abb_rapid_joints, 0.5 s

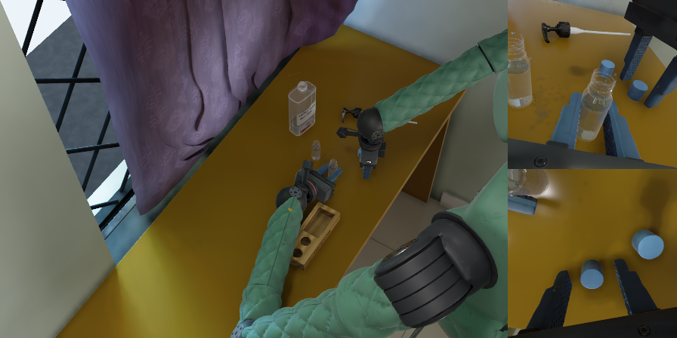R joints 64 41 -106 101 61 -62 -155, 640 -177 23, 0 0 -100, 71 -71 0, 48. L joints 26 27 -62 85 -69 26 -82, 689 -89 32, 22 -92 -31, -97 -23 0, 24. Torso joints 880. Base. Camera -255 763 1860, 49 -30 -82, -58 -81 -5
T_ROB_R: MoveAbsJ [63.9,41.4,-106.4,101.2,60.9,-62.5,-155.1], vmax, fine, tool0;
T_ROB_R: g_MoveTo 47.9;
T_ROB_L: MoveAbsJ [26.2,26.5,-61.5,84.7,-69.0,26.5,-82.3], vmax, fine, tool0;
T_ROB_L: g_MoveTo 23.9;
Set_torso [879.8];
Set_base [0.0,0.0,0.0];

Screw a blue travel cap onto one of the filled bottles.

T_ROB_R: MoveAbsJ [63.5,41.2,-106.6,100.7,60.3,-62.1,-155.0], vmax, fine, tool0;
T_ROB_R: g_MoveTo 7.9;
T_ROB_L: MoveAbsJ [26.2,26.5,-61.6,84.6,-69.1,26.4,-82.3], vmax, fine, tool0;
T_ROB_L: g_MoveTo 0.0;
